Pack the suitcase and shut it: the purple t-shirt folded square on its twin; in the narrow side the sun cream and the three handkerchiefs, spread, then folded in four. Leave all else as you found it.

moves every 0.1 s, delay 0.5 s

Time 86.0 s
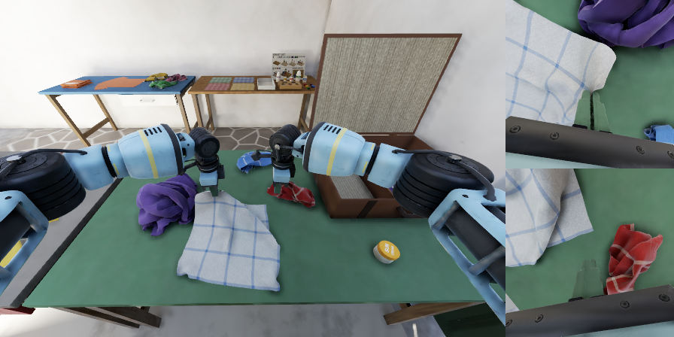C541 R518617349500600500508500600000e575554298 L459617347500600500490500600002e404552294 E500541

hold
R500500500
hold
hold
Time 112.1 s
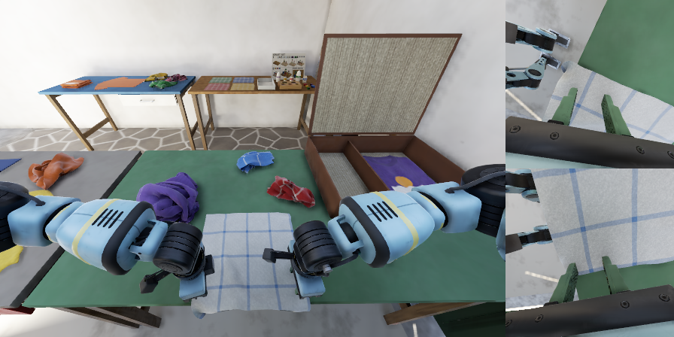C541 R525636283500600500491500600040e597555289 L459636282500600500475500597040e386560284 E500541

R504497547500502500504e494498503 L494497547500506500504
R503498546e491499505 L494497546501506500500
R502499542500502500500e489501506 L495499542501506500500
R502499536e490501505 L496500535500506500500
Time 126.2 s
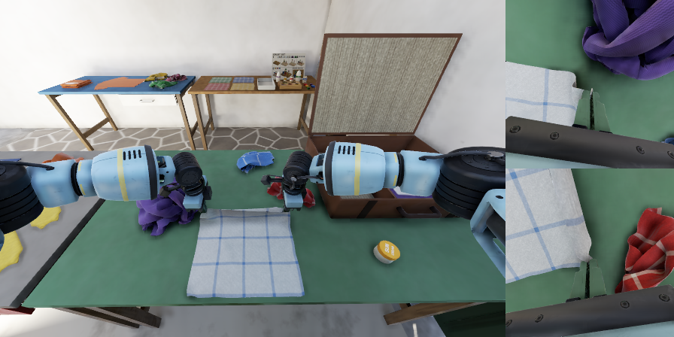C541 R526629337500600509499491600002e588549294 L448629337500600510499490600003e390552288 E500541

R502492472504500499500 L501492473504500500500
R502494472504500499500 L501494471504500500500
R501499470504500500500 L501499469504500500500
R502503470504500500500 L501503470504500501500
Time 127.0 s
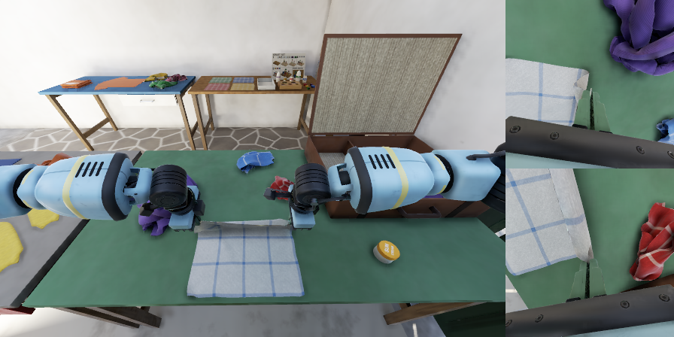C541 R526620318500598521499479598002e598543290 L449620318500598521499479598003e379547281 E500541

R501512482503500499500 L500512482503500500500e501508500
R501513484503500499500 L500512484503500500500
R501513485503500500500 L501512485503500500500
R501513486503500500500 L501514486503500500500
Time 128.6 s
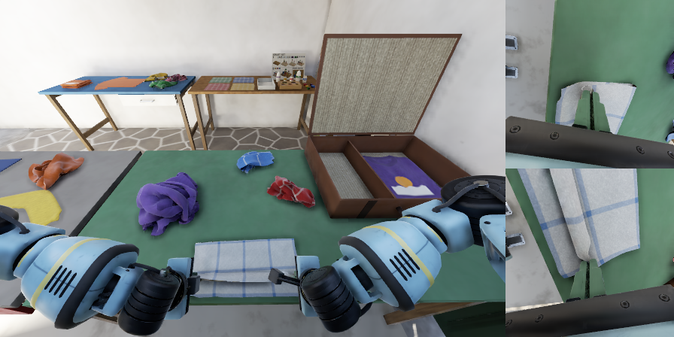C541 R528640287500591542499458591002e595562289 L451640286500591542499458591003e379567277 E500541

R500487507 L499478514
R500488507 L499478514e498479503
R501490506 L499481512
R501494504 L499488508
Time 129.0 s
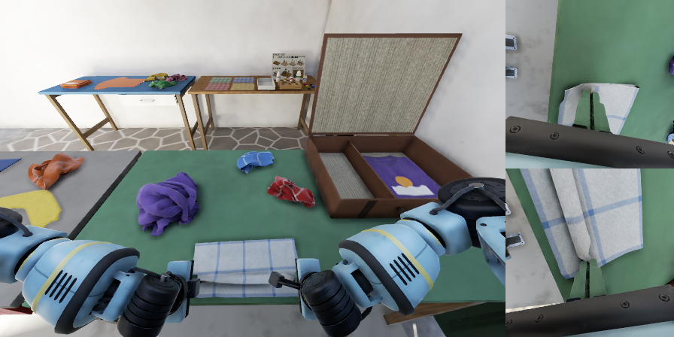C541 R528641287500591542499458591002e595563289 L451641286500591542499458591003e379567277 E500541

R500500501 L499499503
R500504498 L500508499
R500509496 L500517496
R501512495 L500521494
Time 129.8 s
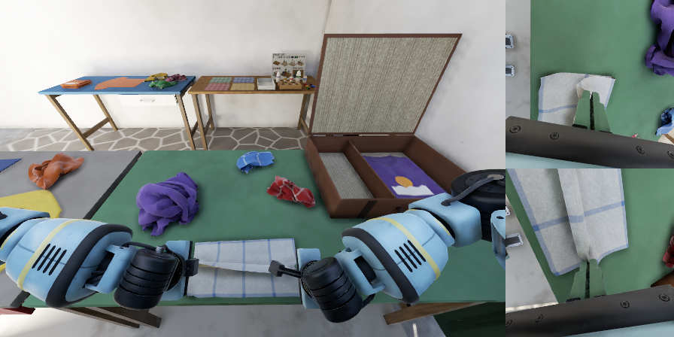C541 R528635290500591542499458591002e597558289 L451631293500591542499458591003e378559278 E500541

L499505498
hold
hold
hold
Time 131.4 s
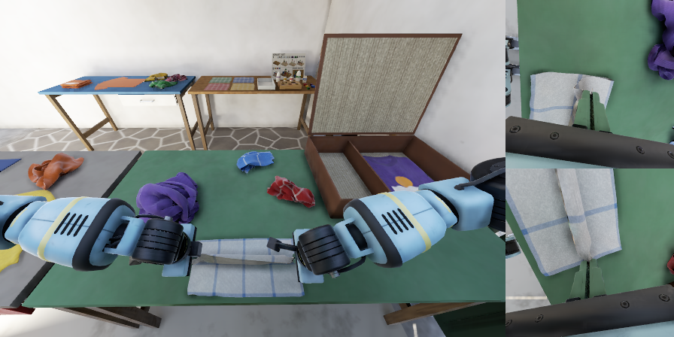C541 R527632298500596528499472596002e599550289 L450629300500596527499473596003e378553279 E500541

R499483518491500500500 L499486520491500500500
R499489512492500500500 L498492513492500500500
R500498504498500500500 L499499504498500500500
R501504497504500499500 L500506495504500501500
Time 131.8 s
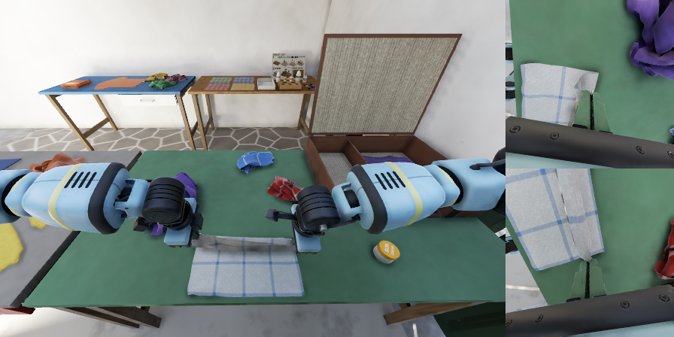C541 R527625306500599517499483599002e599543289 L450622309500599517499483599003e379546281 E500541

R501510490507500500500 L500512486507500501500
R501513488507500500500 L500516481507500500500
R502516486507500500500 L501519478507500500500
R501517485507500500500e502505499 L500521477507500500500e494508495
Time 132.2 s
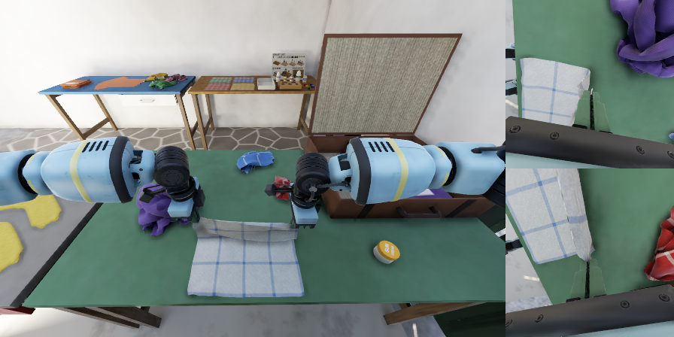C541 R526617315500600501499499600002e597541290 L449615319501600501499499600003e383544284 E500541

R501518483507500500500e500506500 L501520477507500500500
R501517482507500499500 L500519477507500500500
R501517481507500500500 L500518477507500500500
R501516481507500500500 L500517478507500500500
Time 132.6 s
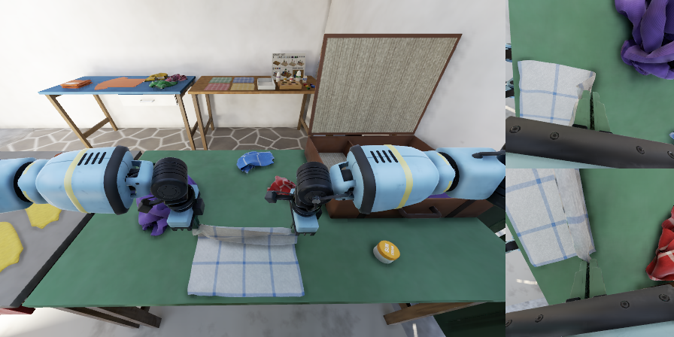C541 R527620312500600509499491600002e598542289 L449619314500600509499491600003e381546282 E500541

R502517478507500500500 L501516478507500500500
R501517477507500500500 L501516477507500500500
R501516477507500500500 L501516478507499500500
R502515478508500500500 L500515479508499500500
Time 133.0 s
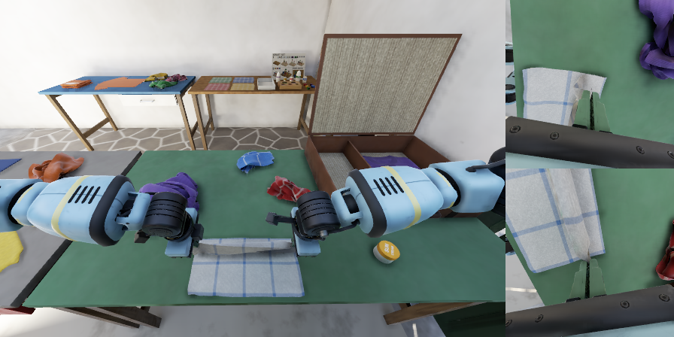C541 R527628305500598520499480598002e598545289 L450628304500598520500480598003e379550280 E500541

R502513482508500499500e491519502 L500511483508500500500e504516499
R501510486507501499500e490515503 L500508488507500500500
R500505492 L500505494504500500500
R500502497501500500500
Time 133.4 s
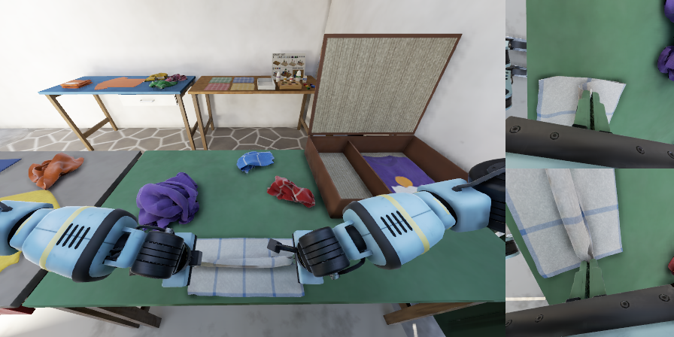C541 R527634297499596529499471596002e598553289 L450634296500596529500471596003e378558279 E500541

hold
hold
hold
hold
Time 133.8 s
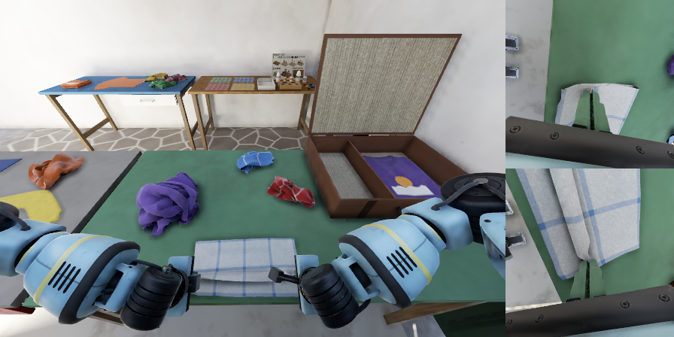C541 R528641288500591541499459591002e595561290 L450641287500591541499459591003e380565278 E500541

L499499500
hold
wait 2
R501497504498500500500 L499495508497500501500
R500493509495500500500 L499489516494500501500
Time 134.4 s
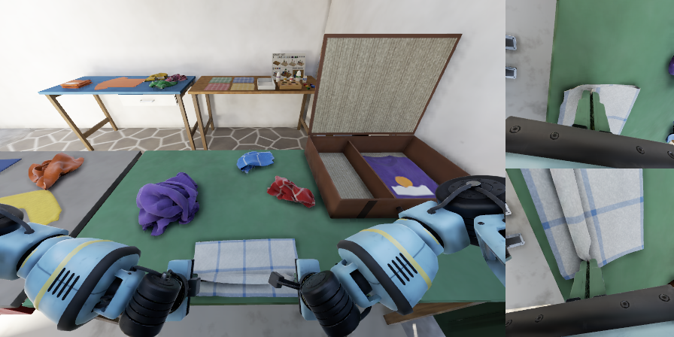C541 R528641287500591542499458591002e594562290 L451641286500591542499458591003e380566278 E500541

R500490513494500500500 L499485521492500500500
R500488515494500500500 L499483525492500500500
R500487517494500500500 L499481528493500500500
R499486518494500500500 L499480529493500500500
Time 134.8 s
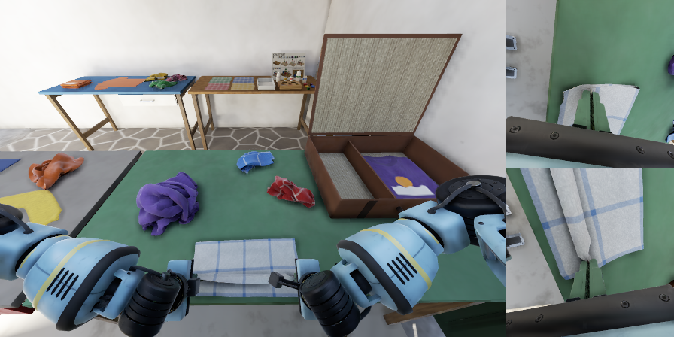C541 R528641287500591542499458591002e594562290 L450641286500591542499458591003e380566278 E500541

R499485518494500500500 L499480529492500500500
R499485518494500500500 L499481528492500501500e505480506
R499484520495500500500e500482501 L499482529492500501500e507482507
R500482522495500499500 L498482530492500500500e508486506
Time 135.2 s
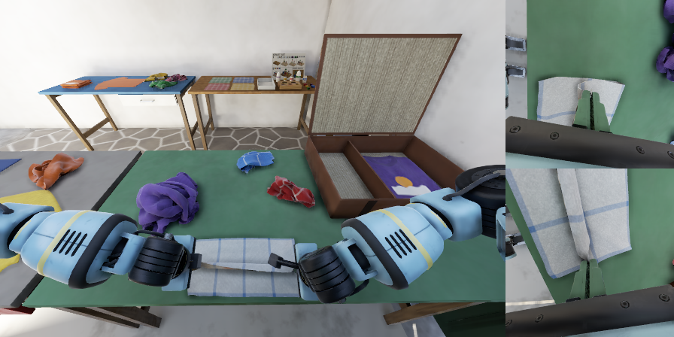C541 R528636293499594534499466594002e597556289 L450634297500595531499469595003e378557279 E500541

R499481523495500500500 L498481530491500500500
R499482523495500500500 L498482529491500501500
R500487518494500500500 L499487524491500501500
R500491512495500500500 L499492515492500501500
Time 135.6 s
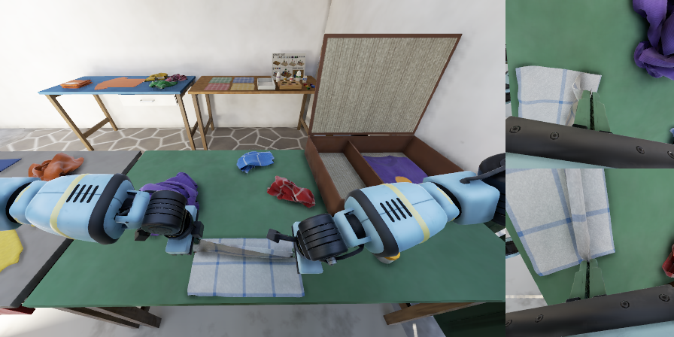C541 R527630301499597525499475597002e599548289 L450625309500598520499480598003e379549280 E500541

R501499502499500499500 L499501502499500500500
R501507493503500499500 L499510490506500500500
R501514485505500499500 L499520479509500501500
R502519481506500500500 L500525472510500501500
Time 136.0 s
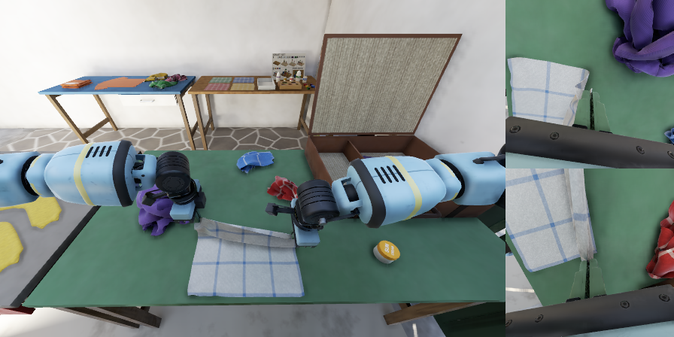C541 R527622311499598518499482598002e598541289 L449617322500600506499494600003e383544284 E500541

R502521478506500500500 L500527469510500500500
R502520477506500500500 L500526468509499500500e492512494
R502520476506500499500 L500523468509499500500
R502519477507500499500 L501520469510500500500
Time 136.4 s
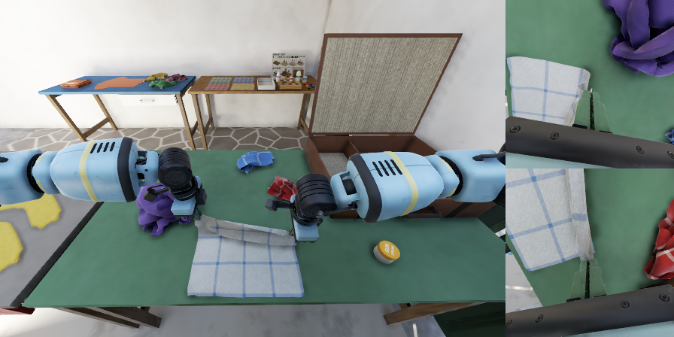C541 R527622311500598518499482598002e598541289 L449618321500600507499493600003e384544284 E500541

R501518476508500500500e494519502 L500520468510500500500
R501517476508500500500 L500518469510500500500
R502515479508500500500 L501514474510500500500
R502512483507500500500 L501511480509500500500
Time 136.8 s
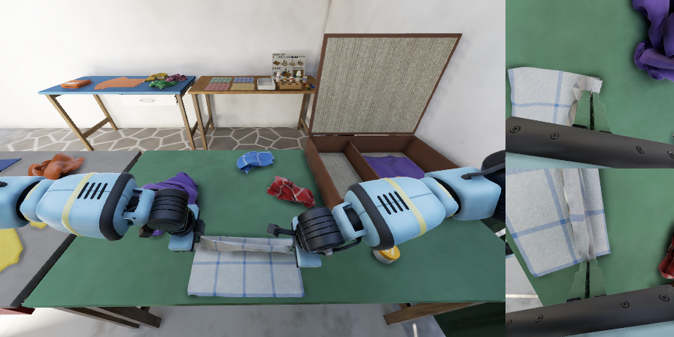C541 R527631301499596526499473596002e599547289 L450630308499598521499479598003e380549281 E500541

R501506491 L500506489506500500500
hold
hold
hold
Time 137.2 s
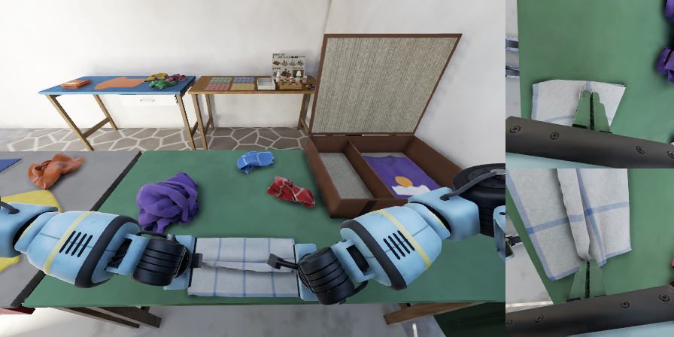C541 R528638292499593536499464593002e596555290 L450637297499594534499466594003e379558280 E500541

R500500500500500500510 L500500500500500500510
R500500499
L500500499
hold
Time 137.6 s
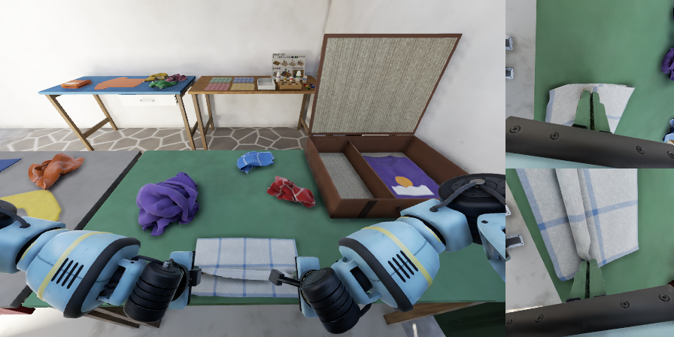C541 R528641288499591542499458591002e595561290 L450640291500591542500458591003e380564279 E500541

R500500500500500500513 L500500499500500500513
R500500499 L500500499
R500499496498500500505 L500499496498500500505
R500496491493500499500 L499496490492500500500
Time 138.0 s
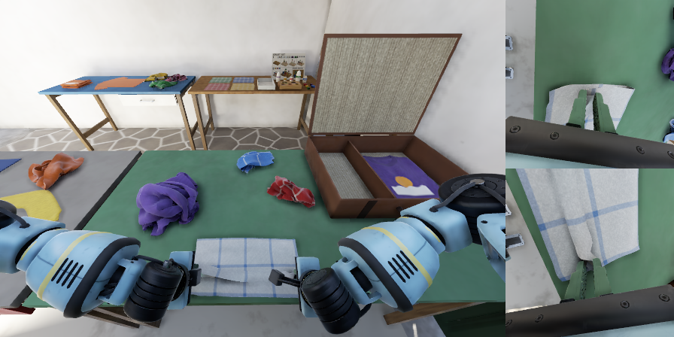C541 R528641288499591542499458591012e595561290 L450640291500591542499458591013e379564279 E500541

R501492487488500499505 L499493485487500500505
R502488485485500500500e507482499 L498489483485500500500e496483501
R502486487486499500500 L497486486486499500500
R503484494489494500500 L496484492489497500500
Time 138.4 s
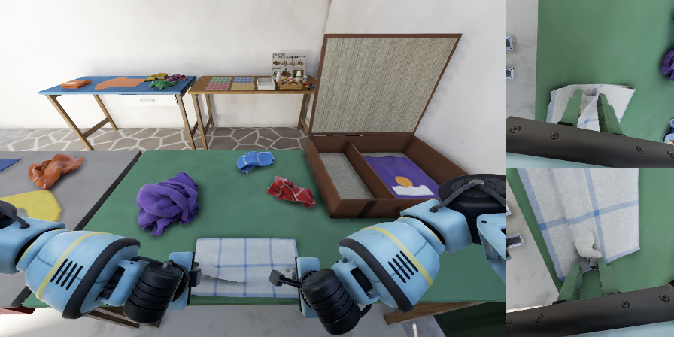C541 R528641287499591542499458591025e595561290 L450640291500591542499458591026e379564279 E500541

R505482500492490499503 L495484498492496500503
R508481503493489499500 L492482500493495500500
R509480505493489499500 L490481501493494499500
R510479506493489499500 L489480501493494499500
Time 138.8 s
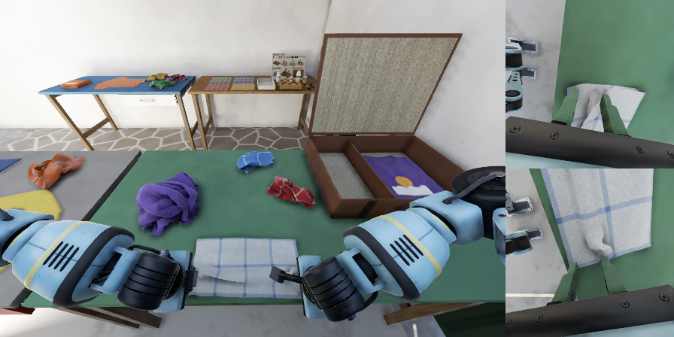C541 R529637281500597525499475597035e596556290 L449636284500597525499475597036e378559278 E500541

R511479506493488498504e510476491 L489480501493494500504
R511480506493488498500 L489482501493495500500
R510482506494488499500 L490483502494494500500
R509484506497487500500 L490485504497493500500
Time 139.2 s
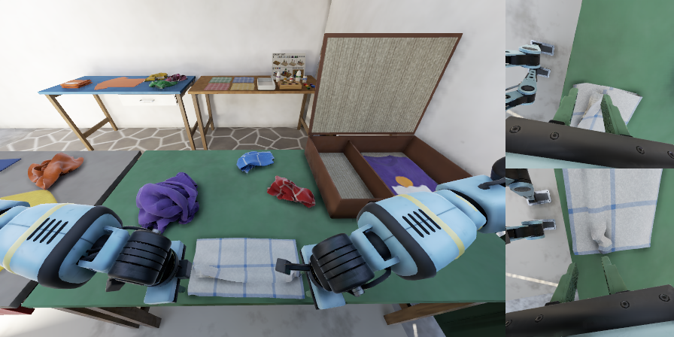C541 R531629281499599512485488598038e602547287 L447628283499599512492488599039e375552276 E500541

R509485506499485500500 L491486506499493500500
R509486507500485500500 L491486508500493500500
R509486509500485500500 L491485511500492500500e496489493
R509486510500485500500 L490486514500492501500
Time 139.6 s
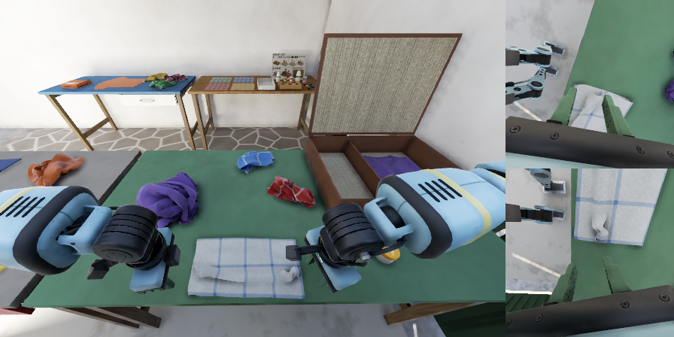C541 R536620284500600502467498595042e607537283 L442620283500600502484498599043e369547271 E500541

R509486510501485500500e507491491 L490487515500492501500
R509488509501485500500e505492492 L491488515500493500500
R508489508500484500500 L492488515500493500500
R507490508500484500500 L493490515500492500500
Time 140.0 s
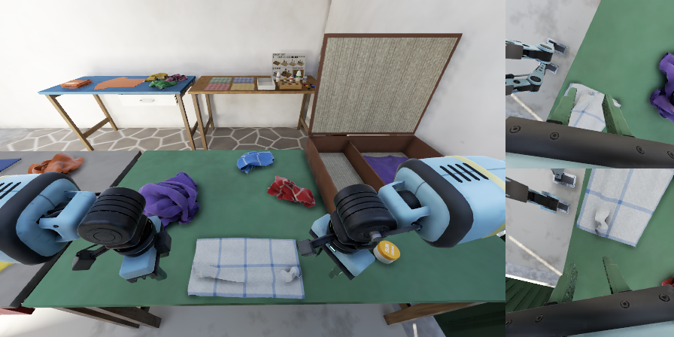C541 R540613287500600500448500585042e612533279 L438613286500600500473500596043e366544267 E500541

R506491508500485500500 L494492513500492500500
R505493507500485500500 L495494511500492500500
R504496504500487499500 L497495508500494500500
R502499502500493499500
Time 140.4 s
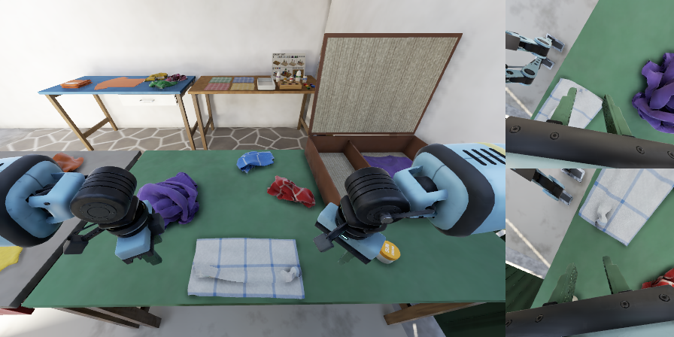C541 R543608290500600500432499573042e615530275 L434608291500600500463500593043e364540264 E500541

R500500501500498500500 L499499502500499501500
hold
L500501500
R498501501500502500497 L502502500500501500497
